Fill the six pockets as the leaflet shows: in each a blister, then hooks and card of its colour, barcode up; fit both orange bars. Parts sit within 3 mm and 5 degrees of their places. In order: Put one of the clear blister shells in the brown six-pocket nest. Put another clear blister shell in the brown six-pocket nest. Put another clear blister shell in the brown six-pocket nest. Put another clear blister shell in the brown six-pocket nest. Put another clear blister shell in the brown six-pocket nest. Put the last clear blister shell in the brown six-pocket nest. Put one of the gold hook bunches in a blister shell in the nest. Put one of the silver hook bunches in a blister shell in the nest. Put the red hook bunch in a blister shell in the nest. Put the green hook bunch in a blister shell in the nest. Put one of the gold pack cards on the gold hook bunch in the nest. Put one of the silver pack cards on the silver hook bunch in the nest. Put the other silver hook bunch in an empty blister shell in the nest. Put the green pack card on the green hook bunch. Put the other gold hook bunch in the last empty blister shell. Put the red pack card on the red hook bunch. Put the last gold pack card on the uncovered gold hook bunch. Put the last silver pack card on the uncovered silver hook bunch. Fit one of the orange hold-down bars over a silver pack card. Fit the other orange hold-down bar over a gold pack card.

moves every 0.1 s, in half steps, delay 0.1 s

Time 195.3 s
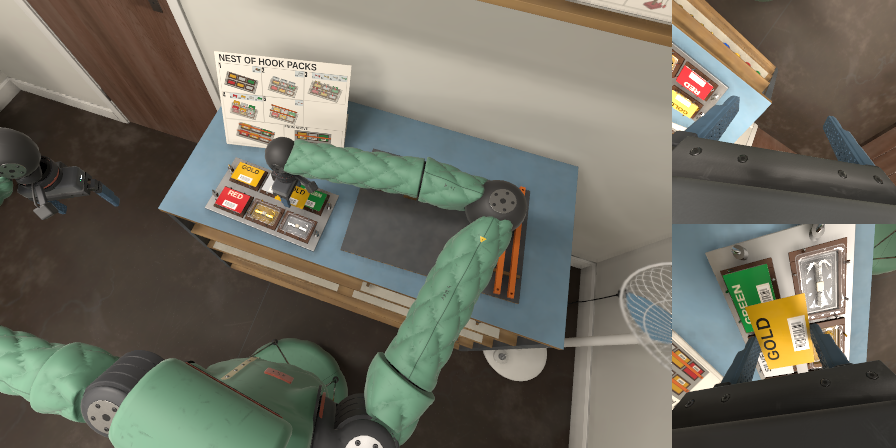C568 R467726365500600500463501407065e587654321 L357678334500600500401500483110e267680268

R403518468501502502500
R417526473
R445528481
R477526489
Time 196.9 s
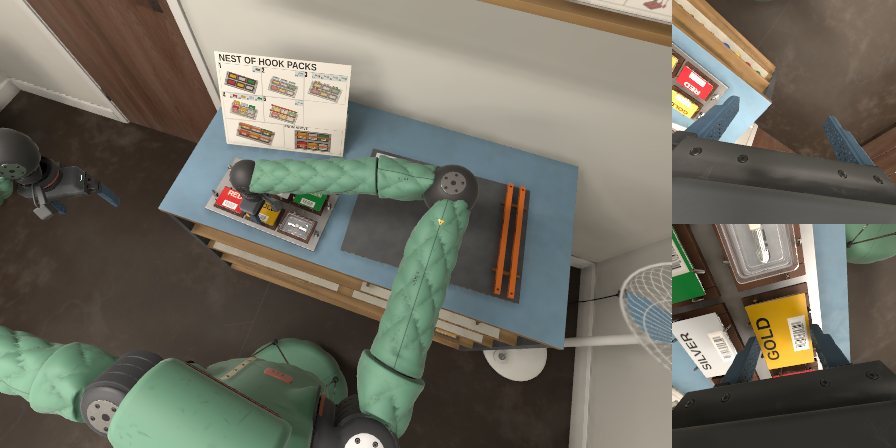C568 R446740358501600500462500408065e567659333 L357679334500600500401500483110e267680268

R502498499500500500509
hold
R501498497
hold
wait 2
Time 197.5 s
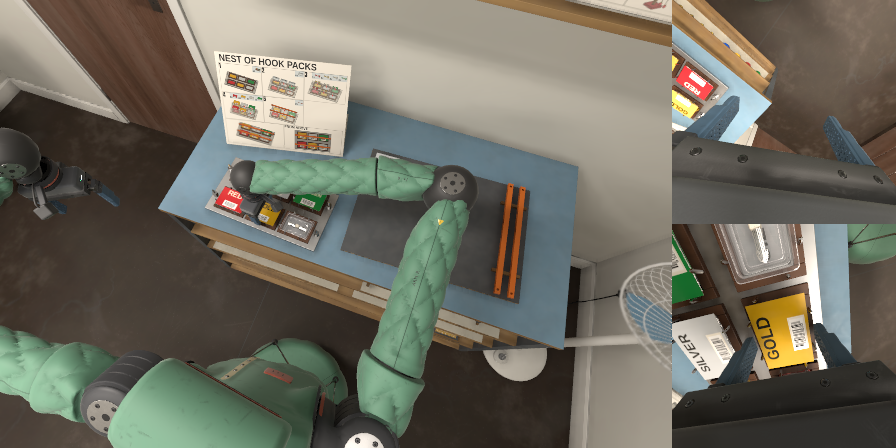C568 R446741359501600500462500408074e567659333 L357679334500600500401500483110e267680268

hold
hold
R503496496
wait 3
R501482497
R504464500
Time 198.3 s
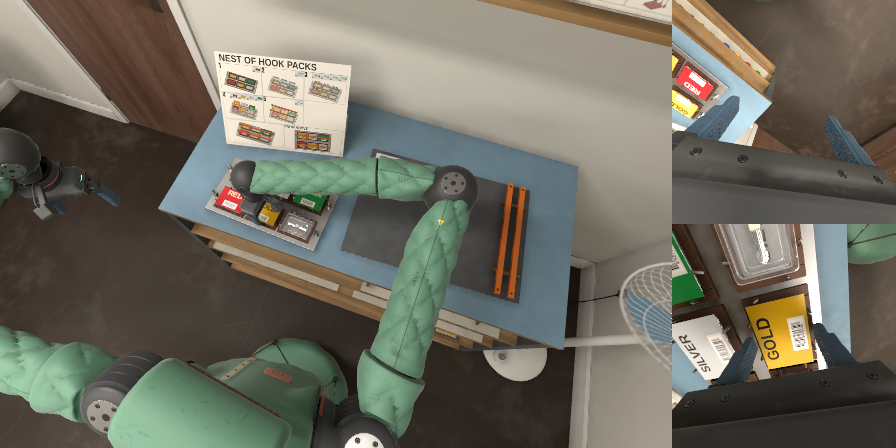C568 R446741358501600500462500408074e567659333 L357678334500600500401500483110e267680268

R522442507501498502500
R544432516
R571442529e550482470
R591464537500498500500e560496467
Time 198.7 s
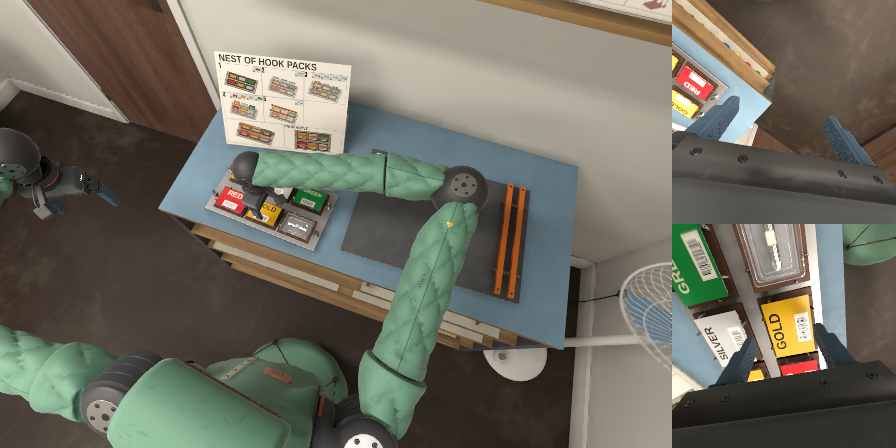C568 R452729361500600500462500407074e575654328 L357678334500600500401500483110e267680268

R602484542e565506465
R606492545500498500500
R603496544502498499500
R602496542502496499500
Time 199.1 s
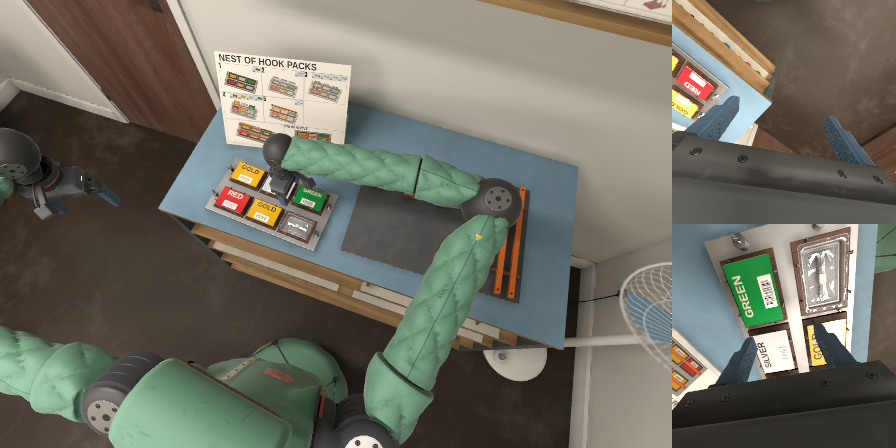C568 R471726370500600500464500407074e587655321 L357679334500600500401500483110e267680268

R605498543e553518467
R602498542500498500500e546514468
R605498543500498500500e545516468
R607498542500498500500e541520470
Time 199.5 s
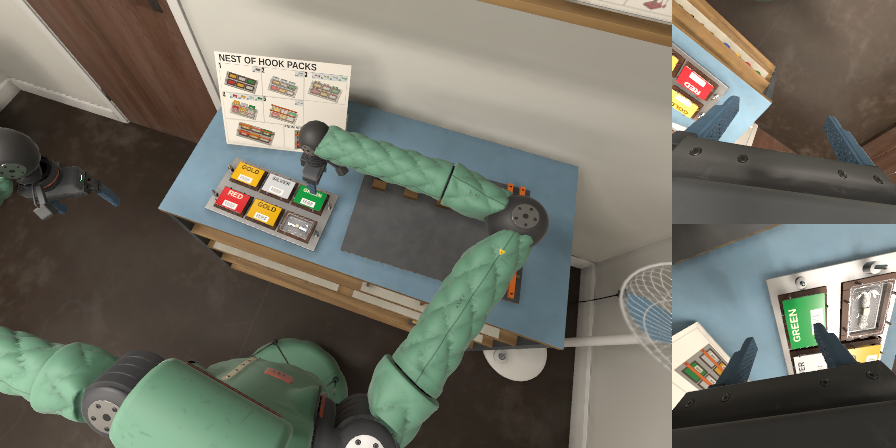C568 R492726380500600500466500406074e600658313 L357678334500600500401500483110e266680268

R605498543e534516474
R603498544502498499500e530516476
R603496544502496499500e527516477
R605498543e522518482
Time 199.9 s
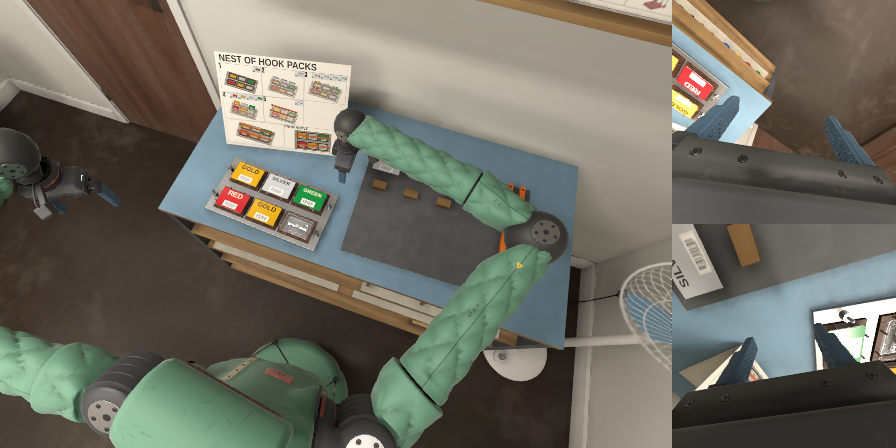C568 R515726390499600500467500406074e609661305 L357678334500600500401500483110e266680268

R604502541e520518483
R601508541502498499500e516518487
R593520538e511522495
R580532533500498500500
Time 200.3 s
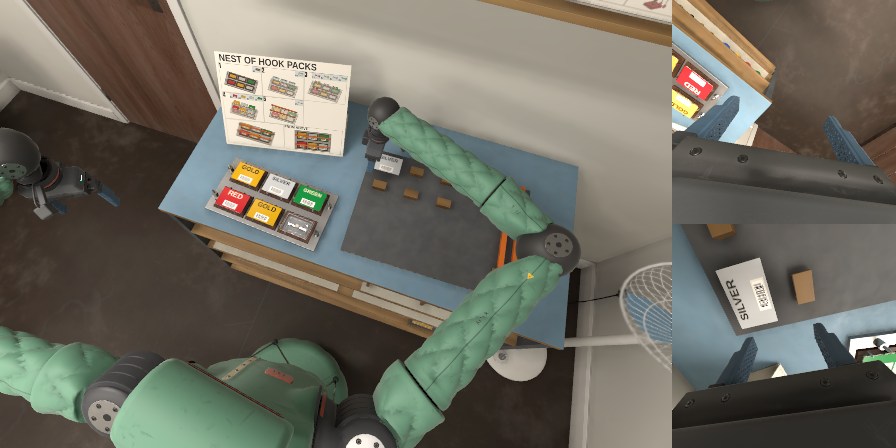C568 R539727401500600500469500405074e616665299 L357679334500600500401500483110e266680268

R553536520
R527532509
R507516501
hold
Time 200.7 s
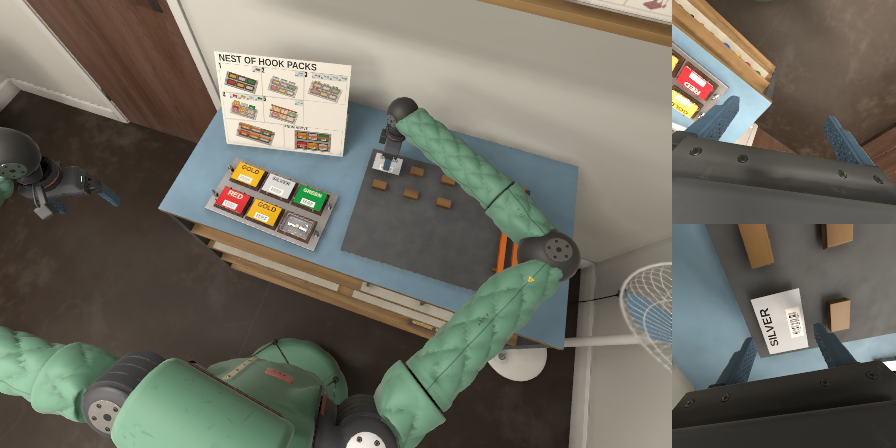C568 R549735405499600500470500405074e618669299 L357679334500600500401500483110e266680267

R501496497
hold
hold
R502506499
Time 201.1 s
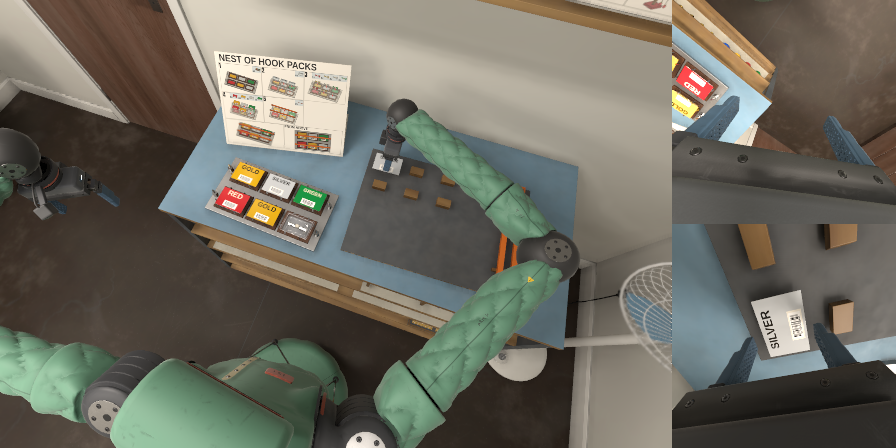C568 R549735405500600500470500405074e618669298 L357678334500600500401500483110e266680268

R502514499
R501520497
R501520497
R501518497
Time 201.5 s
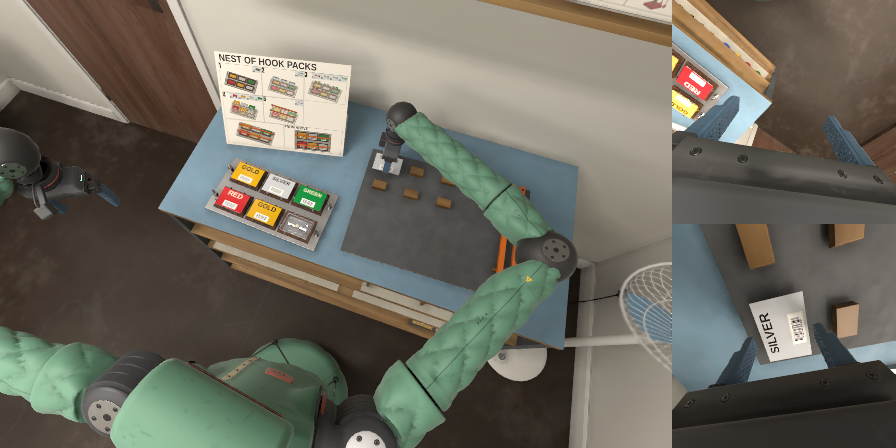C568 R549739405500600500470500405074e618670299 L357679334500600500401500483110e266680268

R501516497501500497500e492508511
R501510497e490502512
R501504497500500500500e490500512
R502500499e492506511
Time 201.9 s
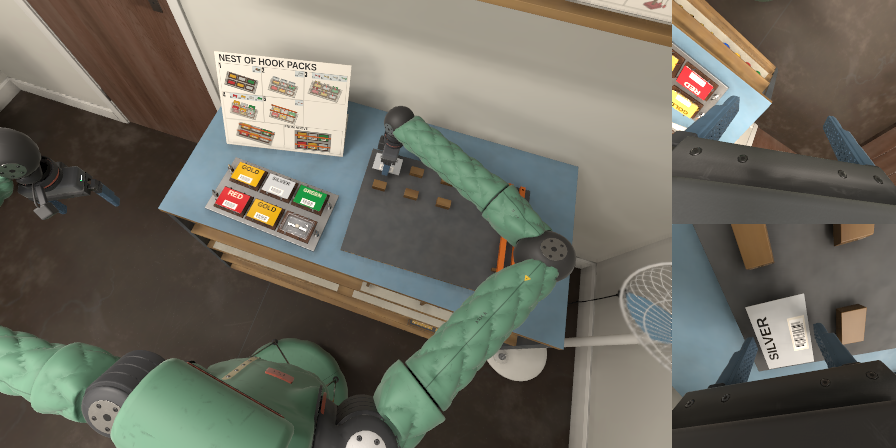C568 R549742405501600500470501405074e617671299 L357679334500600500401500483110e266680267

hold
hold
R501498497500500500488
hold
hold
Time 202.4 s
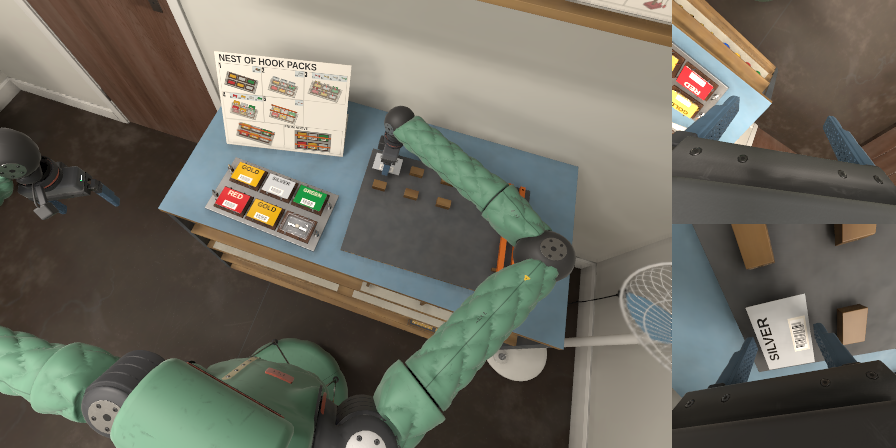C568 R549742405501600500470500405074e617671299 L357679334500600500401500483110e266680268

hold
hold
hold
R501484497
R500466496
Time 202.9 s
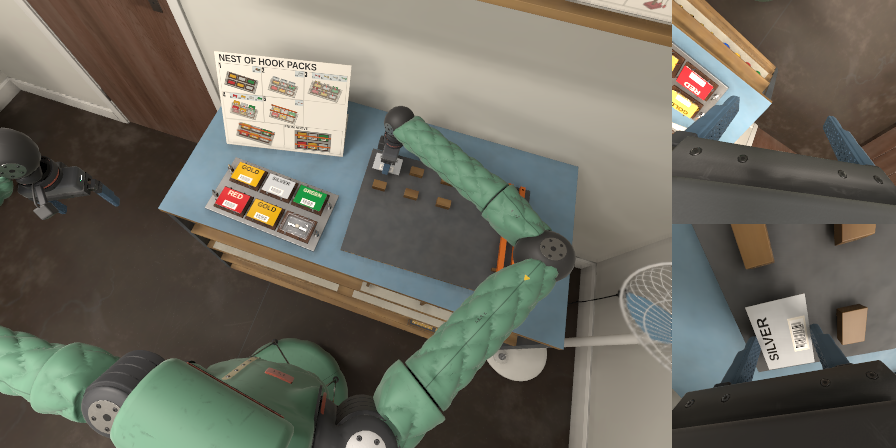C568 R549741405501600500470500405065e617671299 L357679334500600500401500483110e266680267

R489442488
R473428478e492472502
R449434461500502500500e490468503
R430456446e491478505
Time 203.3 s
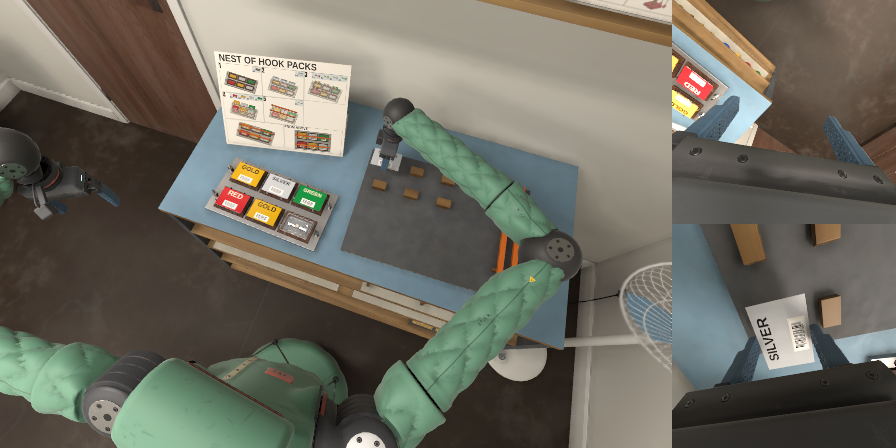C568 R545730402501600500469501405065e617667298 L357679334500600500401500483110e266680267

R418474436500502500500e488486511
R417490434500504500500e487492513
R415496433e482492518
R413496434499502503500e482492518
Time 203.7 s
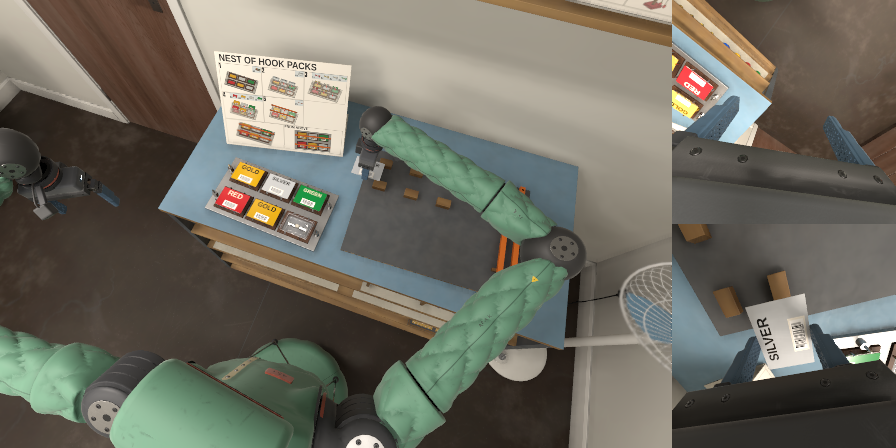C568 R527726389501600501467501406065e616662298 L357678334500600500401500483110e266680268

R412498433499502503500e478492522
R412498433
R414498432500504500500
R414498432
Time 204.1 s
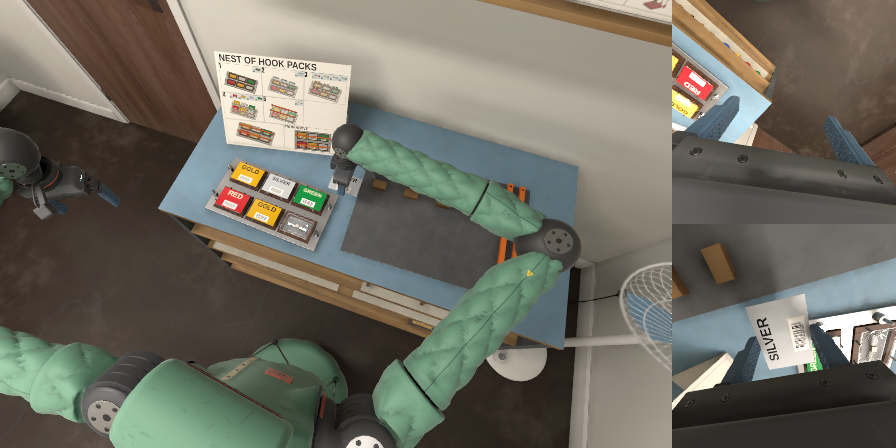C568 R506726373501600501465501406065e611659303 L357678334500600500401500483110e266680268

R414498432498502501500e462488535
R416498435498502501500e458486537
R413502434499504503500e453490540
R416508437
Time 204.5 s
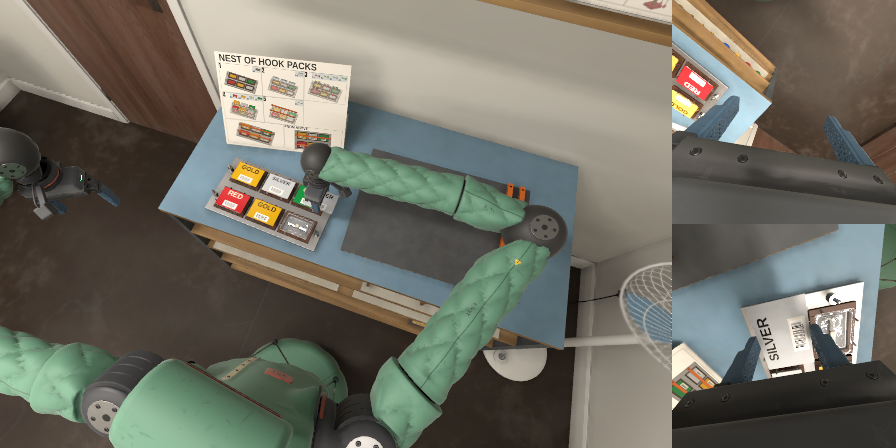C568 R490726360501600500463501407065e605656308 L357679334500600500401500483110e266680268

R424516440500502500500
R434526446500502500500
R458528465
R479526481
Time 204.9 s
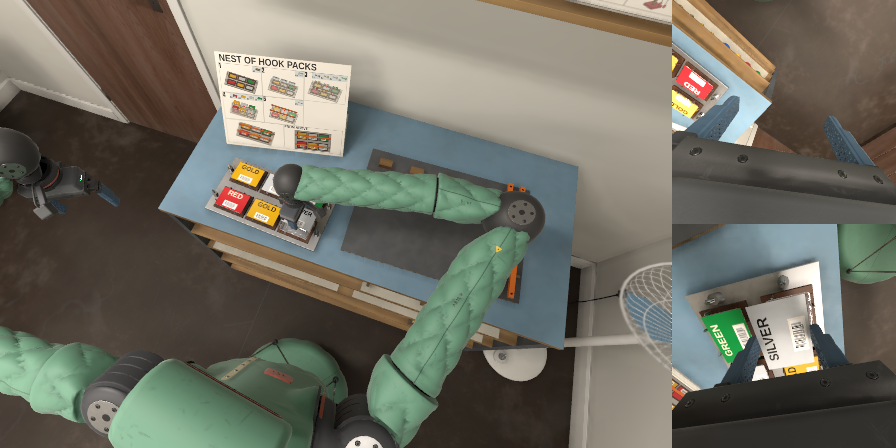C568 R474731348501600501462501408065e594656317 L357679334500600500401500483110e267680268

R494514492
R500504496
hold
hold
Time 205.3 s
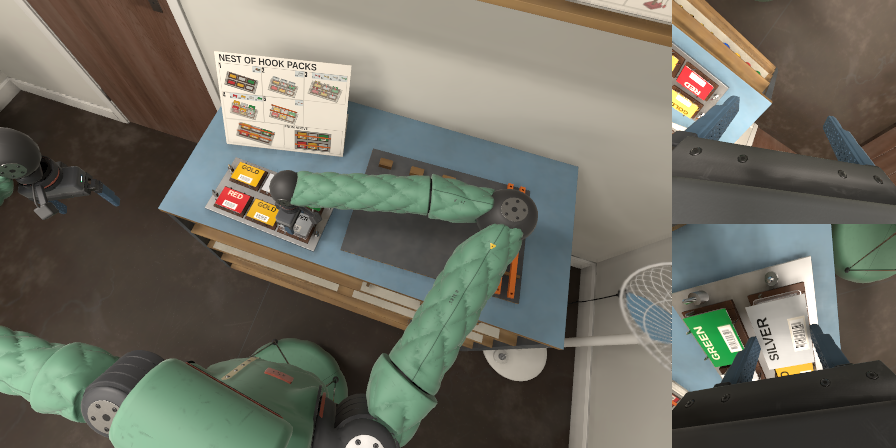C568 R473734347500600500462500408065e594657317 L357678334500600500401500483110e267680268

R502506499e494502505
R502514499
R501518497
R501520497
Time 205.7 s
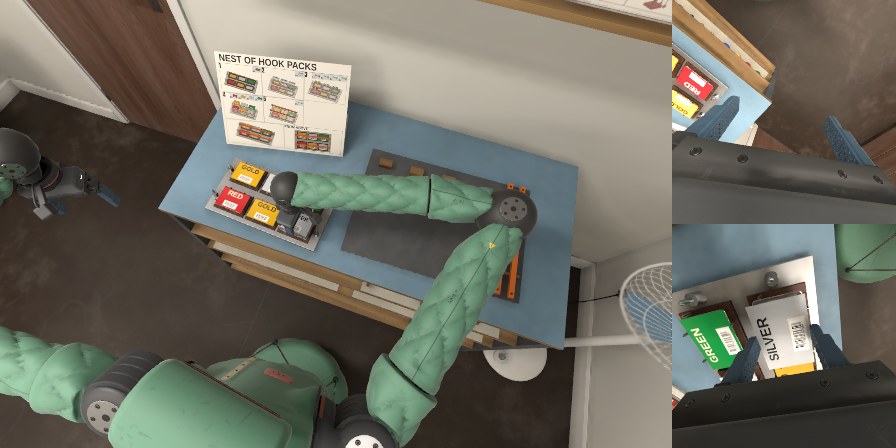C568 R473737347500600500462500408065e593658318 L357679334500600500401500483110e266680268

R501518497
R502516499
R502510499
R501504497500500500509
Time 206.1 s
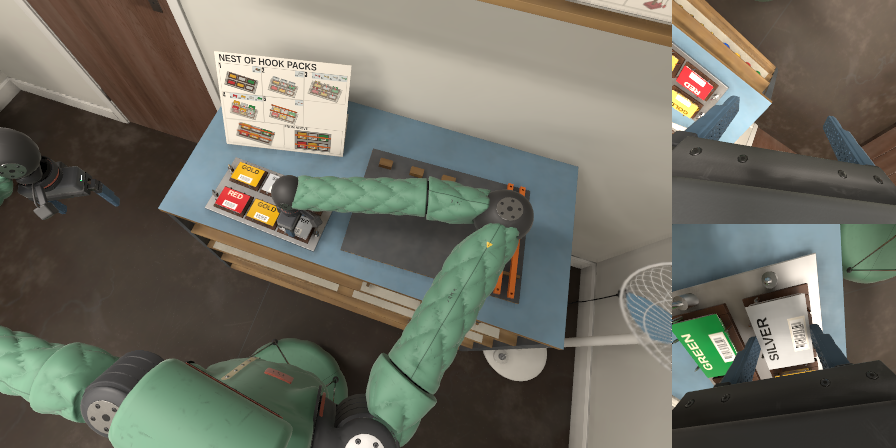C568 R473740347500600500462500408065e593660319 L357679334500600500401500483110e267680268

R501500497
hold
hold
R501498497
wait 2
R501484497
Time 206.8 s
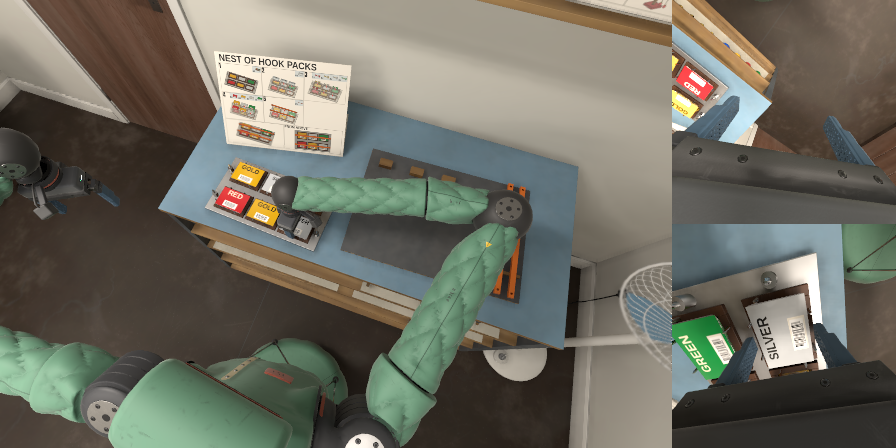C568 R473741347500600500462500408074e593661319 L357679334500600500401500483110e266680268

R501464497
R504436498500502500500e500470491
R508412498500508500500e501454484
R517398498500516500500e511454477
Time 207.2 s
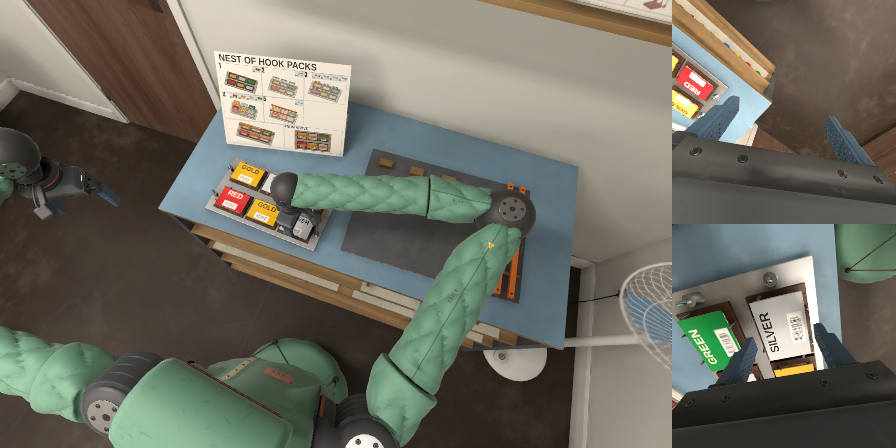C568 R473732347500600500461500408074e594654316 L357679334500600500401500483110e267680268

R529394499500522500460e519452468
R549404500500526500460e532460457
R570414500500528500462e545472448
R588442500500526500500e558488441
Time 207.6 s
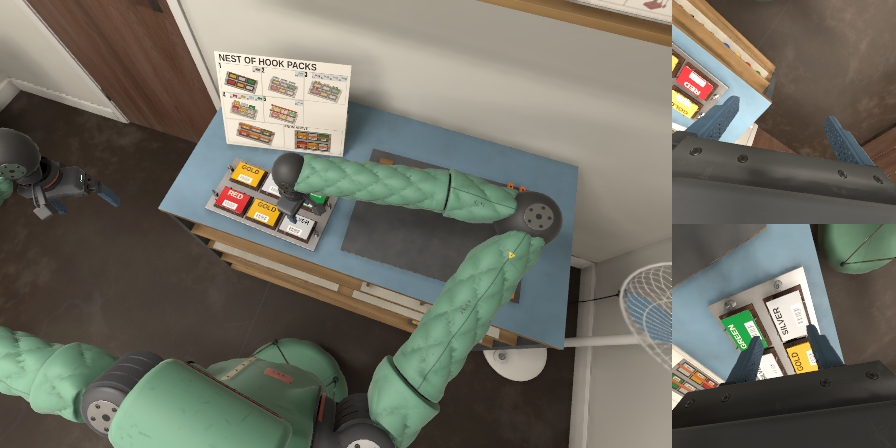C568 R479713347500600500448500415047e599646309 L357679334500600500401500483110e267680268

R601464500500526500500e566502435
R610484500500528500500e567514432
R613494501500528500500e566520431
R607498499500526500500e559524434
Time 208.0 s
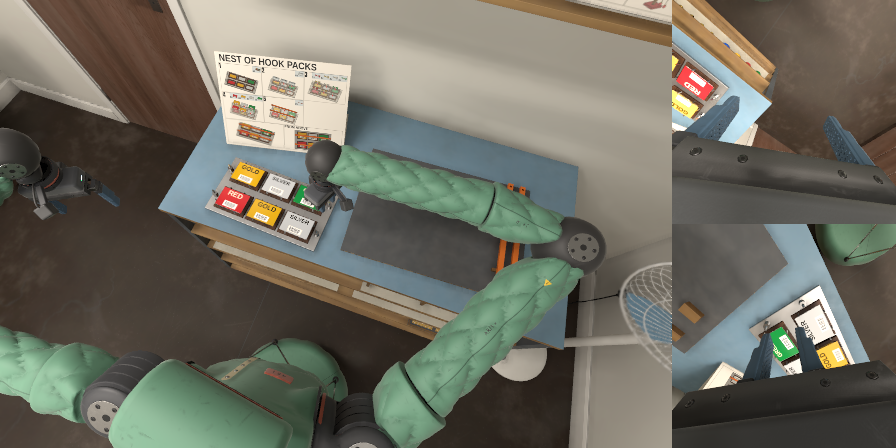C568 R503704348500600500430500429030e618646290 L357678334500600500401500483110e266680268

R610498500499526498500e559522430
R610498500499526498500e550524434
R612498499500528500500e550526430
R610498500500528500500e544526433
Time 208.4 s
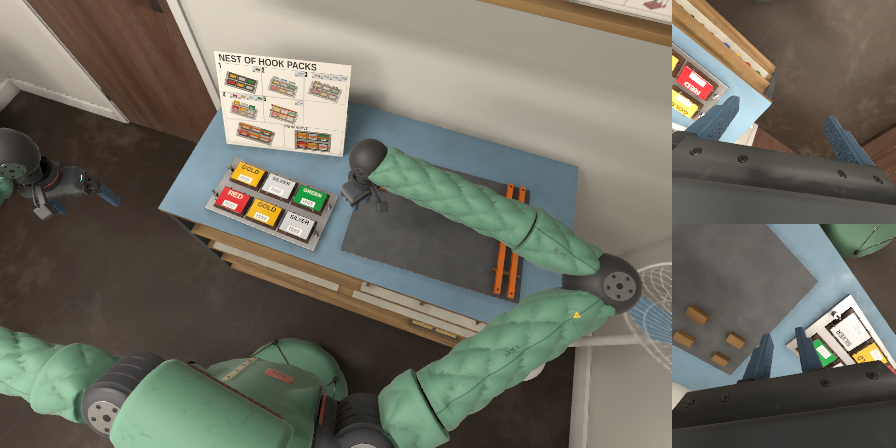C568 R523704349500600500419500442030e627650278 L357678334500600500401500483110e266680268

R613498501500528500500e542526432
R608498501500526500500e535526440
R609498498501526497500e531526442
R612498499501526497500e528524441
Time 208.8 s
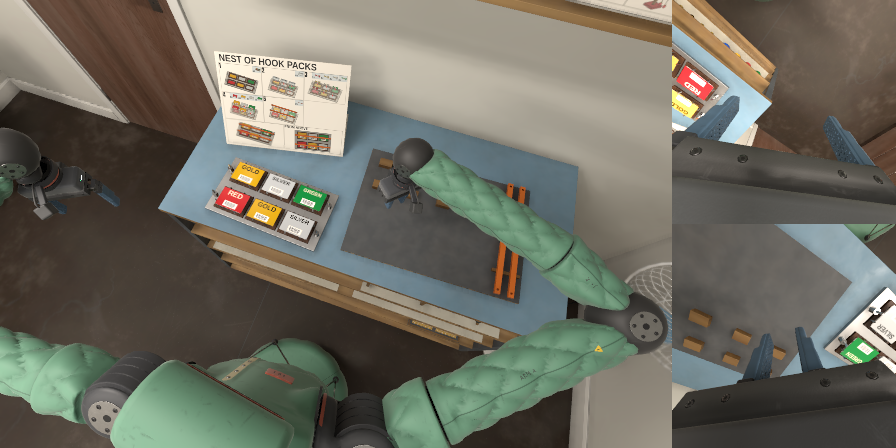C568 R546704350499600500409499460030e637655262 L357678334500600500401500483110e266680268

R610498500500526500500
R612496499500528500500
R612498499500528500500
R610498500499526498500e516520456
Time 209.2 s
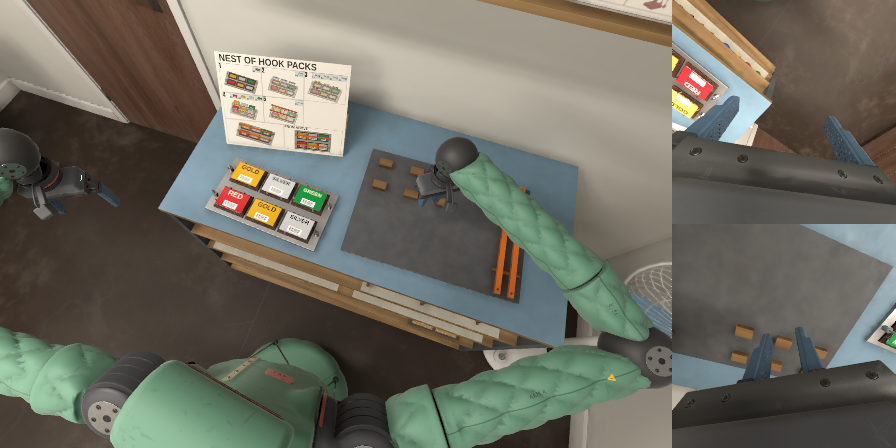C568 R570704350499600500402499479030e644661248 L357678334500600500401500483110e266680268

R610498500499526498500e511512461
R610498500501528497500
R608496501502528499500
R611498502500528500500
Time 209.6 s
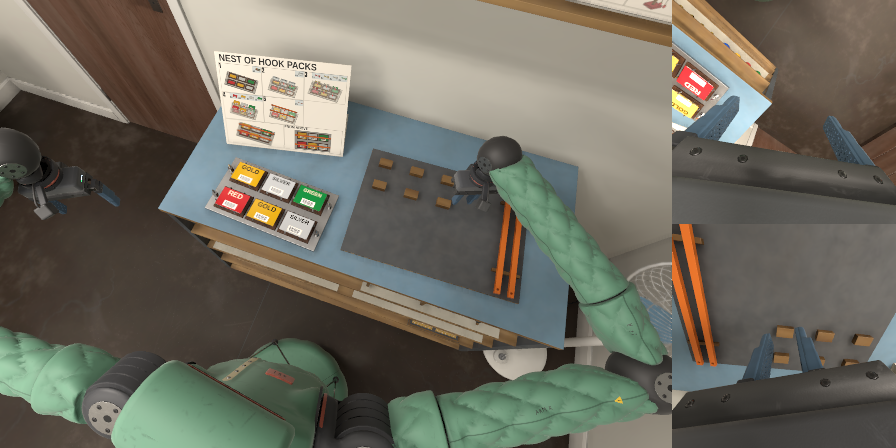C568 R594704351500600500400500499030e647666238 L357678334500600500401500483110e266680268

R608498501500526500500e505510479
R610500500501526497500e504508482
R607500499501526497500e503508485
R603508499499522498500e503510492
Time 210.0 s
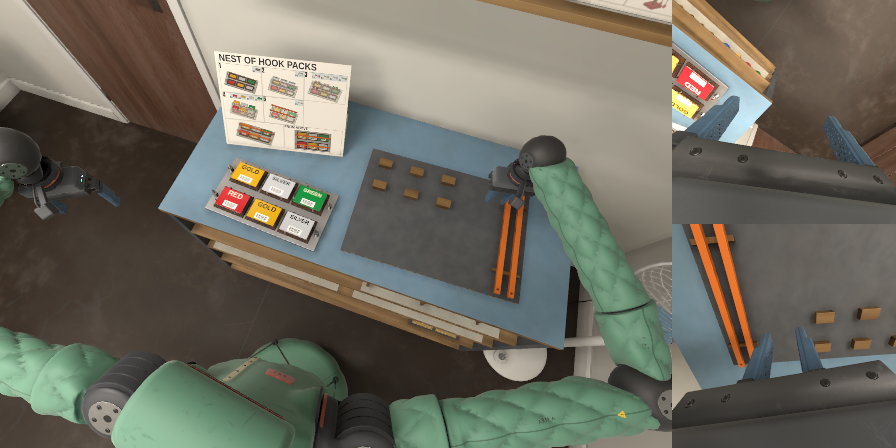C568 R617704352499600500402499519030e649669231 L357678334500600500401500483110e266680268

R590510501500514500500e501506497
R565514500502508499500
R538516499
R513510498
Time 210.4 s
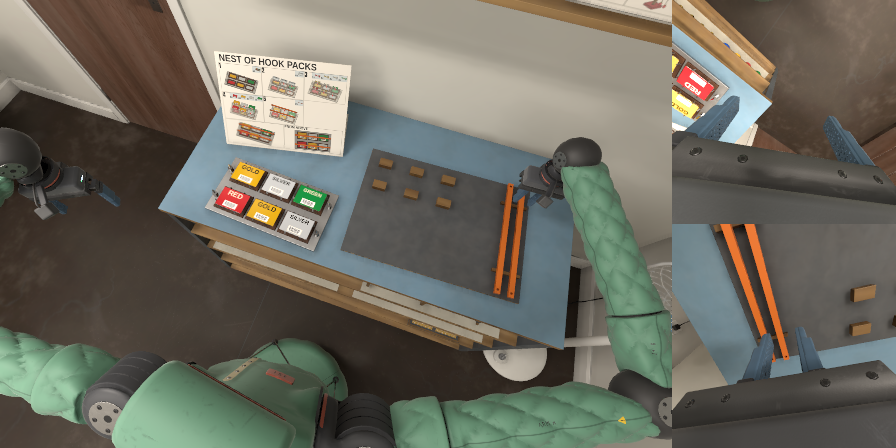C568 R638708352499600500405499531030e650672228 L357678334500600500401500483110e266680268

hold
hold
hold
hold
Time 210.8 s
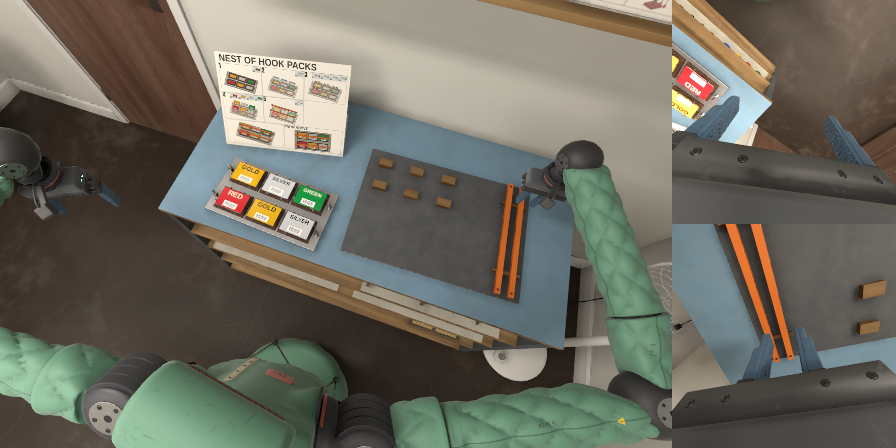C568 R639709352500600500405500531030e650672228 L357678334500600500401500483110e266680268

R497498499
R496496500
hold
hold
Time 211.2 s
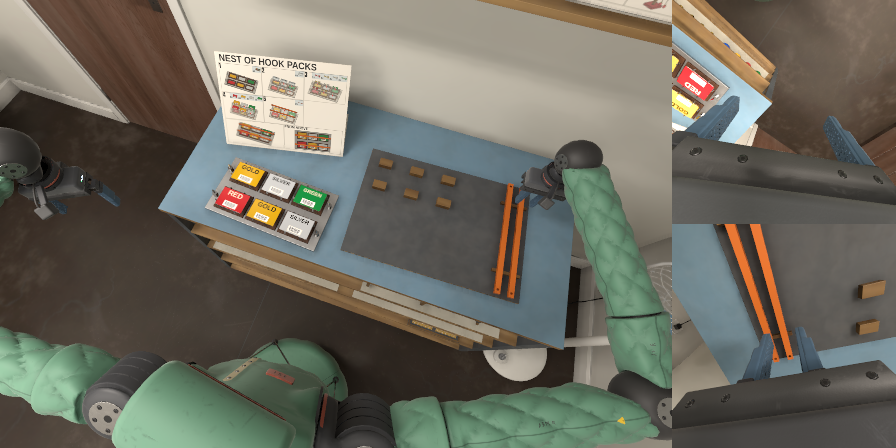C568 R638709353500600500405500531030e650672228 L357678334500600500401500483110e266680268

hold
R499510489
R499524480
R499548467
R497568454
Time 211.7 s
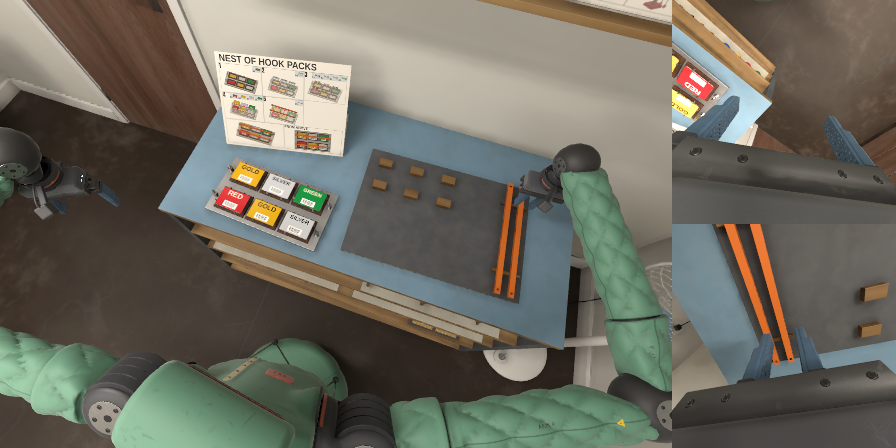C568 R638711351500600500405500531030e650673226 L357678334500600500401500483110e266680268

R498580452
R497580459
R496574471
R499568480
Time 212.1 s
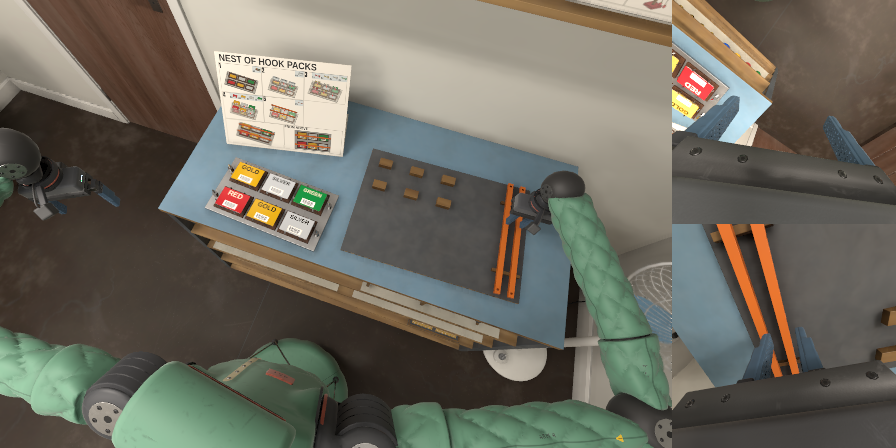C568 R638730341500600500405500531030e651682215 L357678334500600500401500483110e266680268

R497552490e499500503
R497542495e500498504
R499528498
R501520497
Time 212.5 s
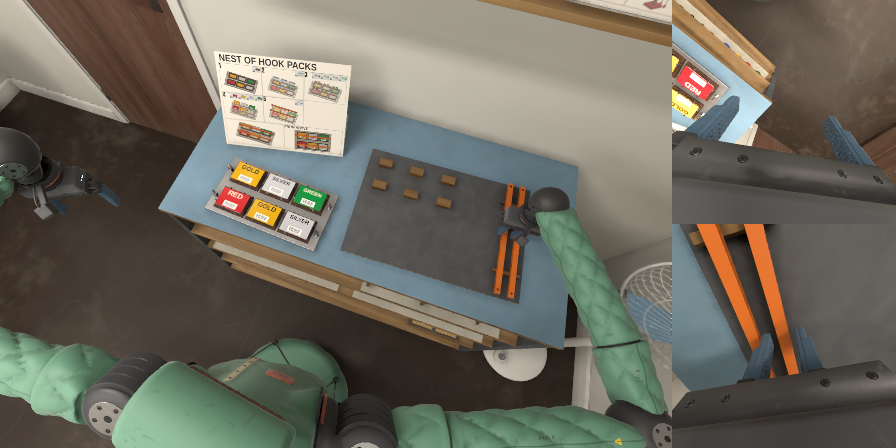C568 R638742340500600500405500531030e652683214 L357678334500600500401500483110e266680268

hold
hold
R499496498500500500481
hold
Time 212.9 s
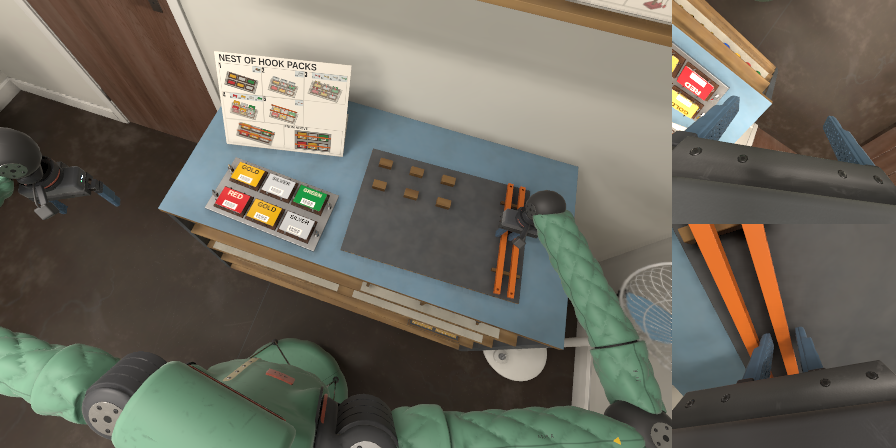C568 R638743340500600500405500531030e652683214 L357678334500600500401500483110e266680268

hold
hold
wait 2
R497482499
R496464500
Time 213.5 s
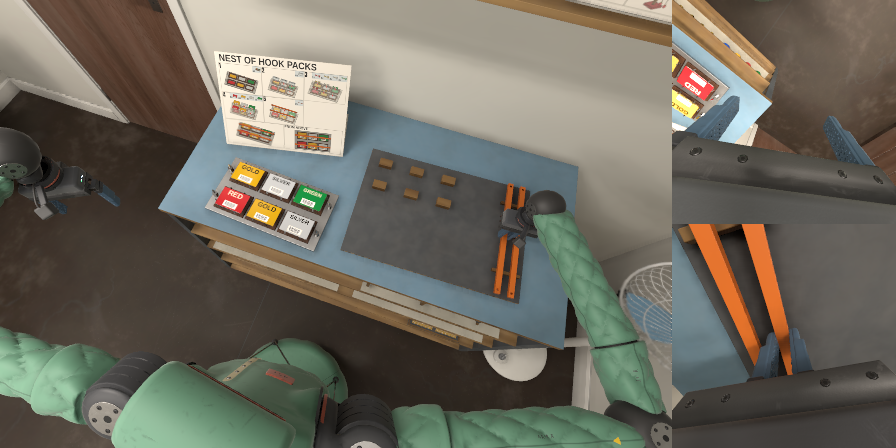C568 R638743340500600500405500531016e652683214 L357678334500600500401500483110e266680268

R481436503499498498500
R463420507499494498500
R433430514500486500500
R407452520500478500500
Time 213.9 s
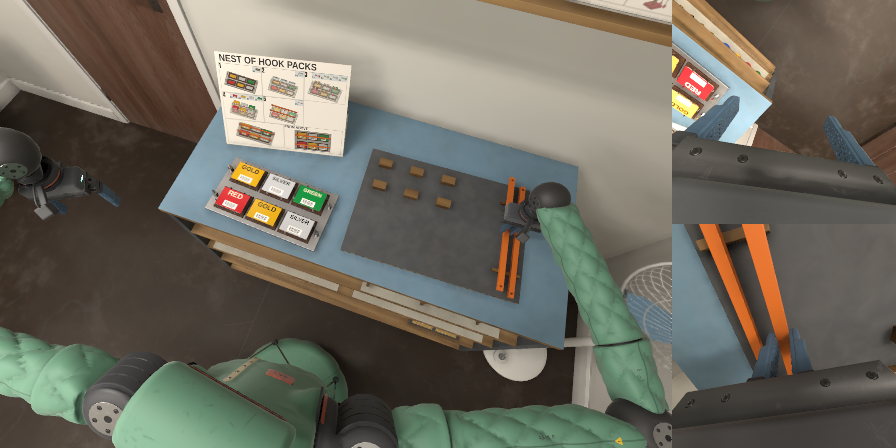C568 R633730341501600500404501528016e651680217 L357678334500600500401500483110e266680268

R392472526500474500500e493470562
R390488527498474501500e492470564
R387494526499474503500e491472565
R387496526501472502500e488472569
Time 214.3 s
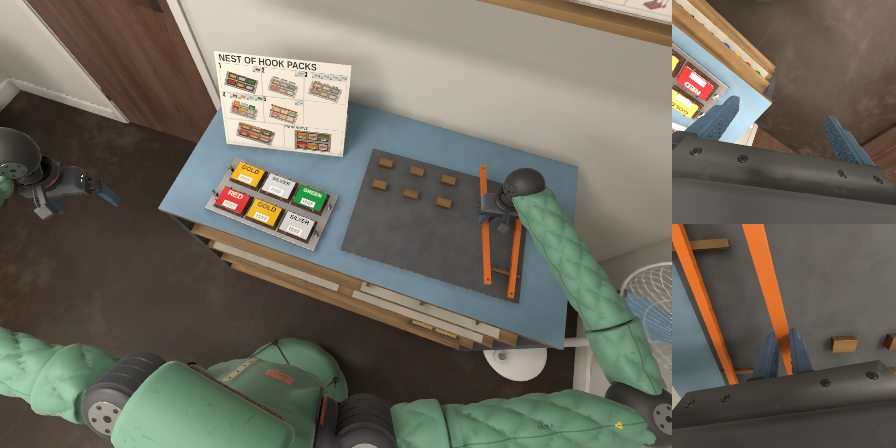C568 R610726346501600499400501509016e650674229 L357678334500600500401500483110e266680268

R389496525501472502500
R389496525500472500500
R390498527500474500500
R390498527501474502500e475476584
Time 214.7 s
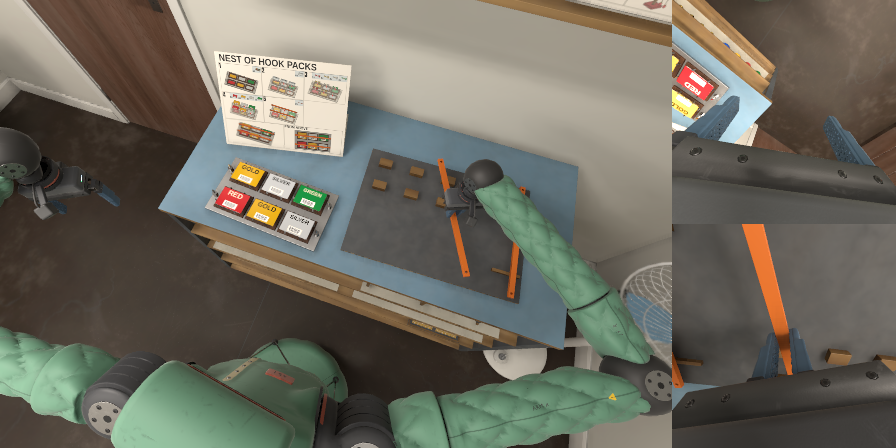C568 R589726351501600499400500491016e647671239 L357678334500600500401500483110e266680268

R389498525501472502500e470472587
R389496525500472500500e468474588
R391496524500474500500e463478591
R389496525501472502500e458478593
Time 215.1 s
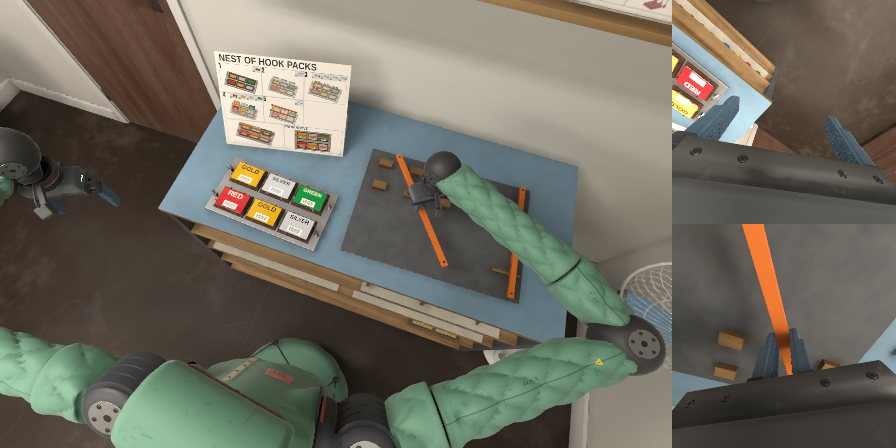C568 R562726357501600499405501469016e639664261 L357678334500600500401500483110e266680268

R390496527501472502500e453480593
R392498526501474502500e449482593
R391498524500474500500e443488596
R394496525500474500500e440486593
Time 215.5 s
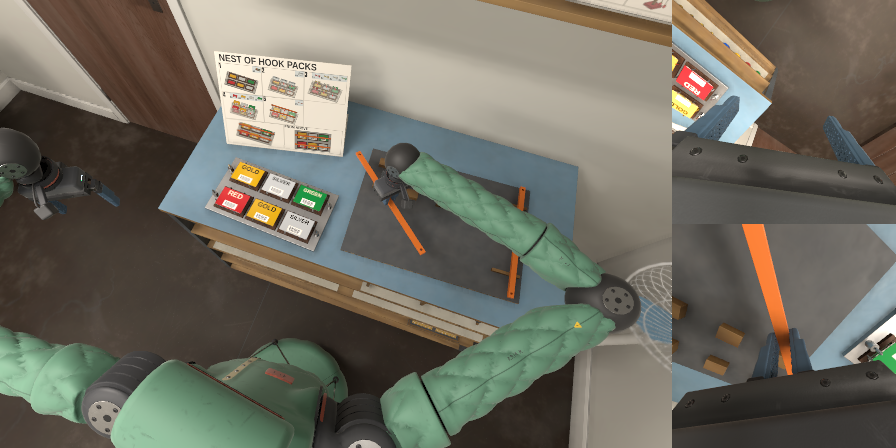C568 R541726362500600499412500452016e632660276 L357679334500600500401500483110e266680268

R394498525501472502500e437486588
R392496526503472501500
R391496524503472501500
R392496526500474500500e423496586
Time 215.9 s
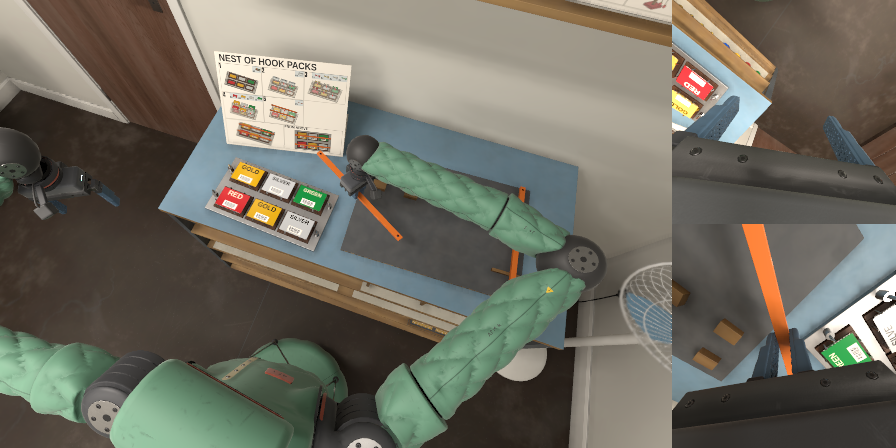C568 R517726368501600500424500435016e618657294 L357679334500600500401500483110e266680268

R392498526500474500500e420492581
R392498526501474502500e416498578
R389498525501472502500e414506577
R391498524501472502500e409506573
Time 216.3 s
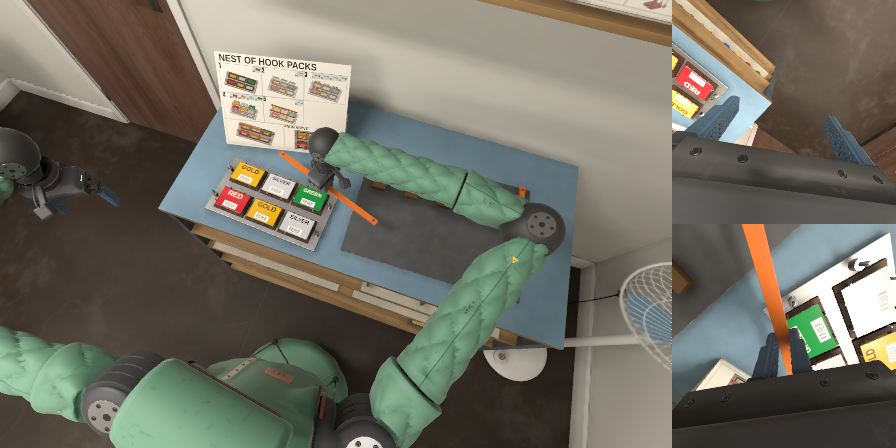C568 R490726375501600500440500420016e597655314 L357679334500600500401500483110e266680268

R393500523501474502500e406506568
R393504523500474500500e404512567
R397514523502478499500e404516562
R413524519503484501500e416522551
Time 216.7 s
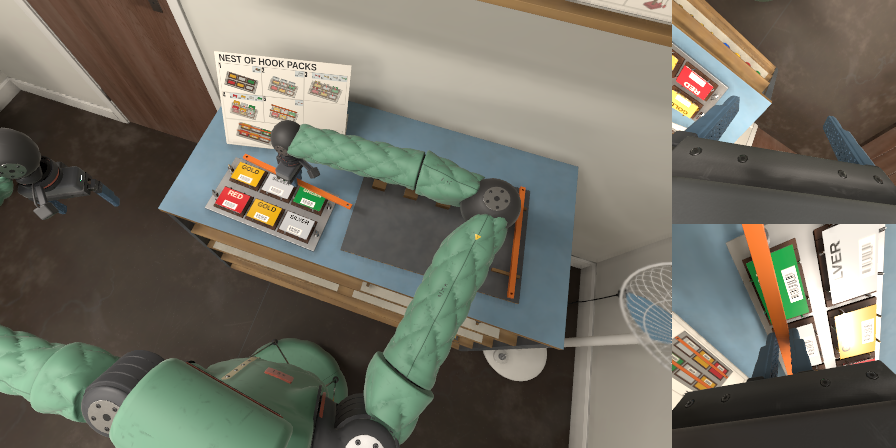C568 R467727380501600499457500410016e578656327 L357678334500600500401500483110e267680268

R442528514
R474524506501496502500
R494516501
hold
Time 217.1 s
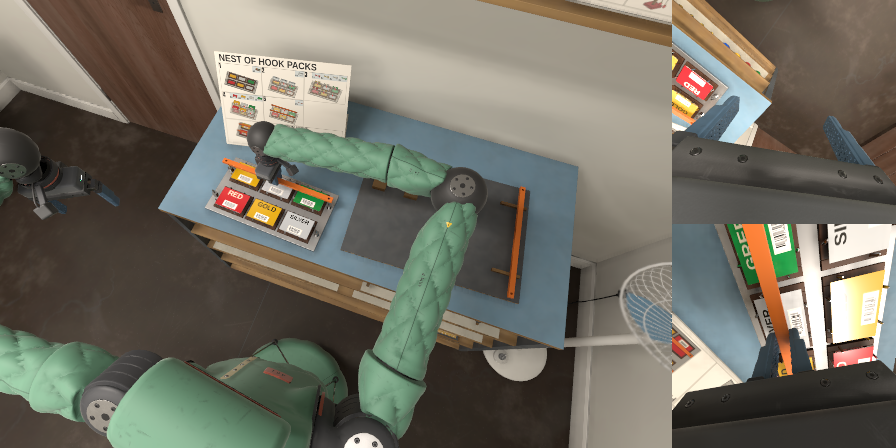C568 R456733382501600500462500407016e571659331 L357679334500600500401500483110e267680268

hold
hold
R501496497
hold
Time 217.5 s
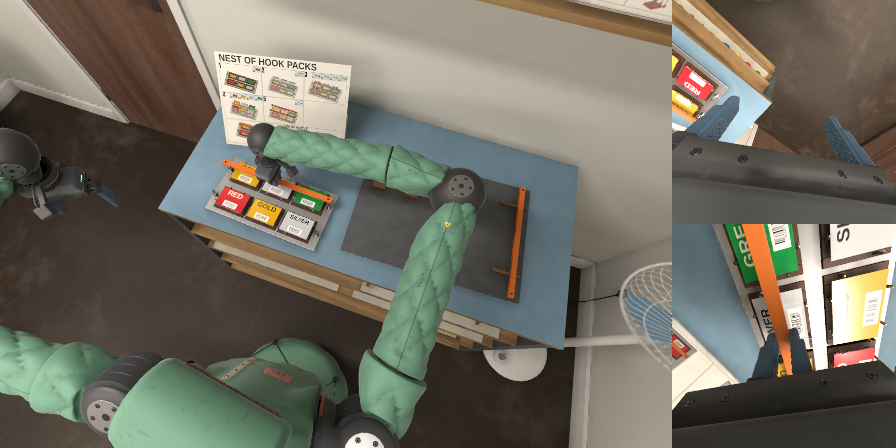C568 R456733382500600500463500407016e570660332 L357678334500600500401500483110e266680268

R504496496
hold
hold
hold
